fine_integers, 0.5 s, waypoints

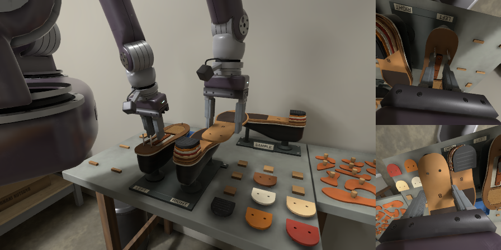R 433 -99 198, -1 1 -100, -47 88 1, 64. L 318 67 147, 21 13 -97, -52 85 1, 24. Base. Camera 107 -452 359, 50 80 -32, 85 -53 -1
43266,-9925,19792,7625,-30354,-173,6448,31781,6736,14667,-7844,27937,1058,2373,0,0,0

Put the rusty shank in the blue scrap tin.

43250,-9914,19830,7629,-30367,-180,5477,31887,6697,12783,-7848,27922,894,2373,-1,-6,0
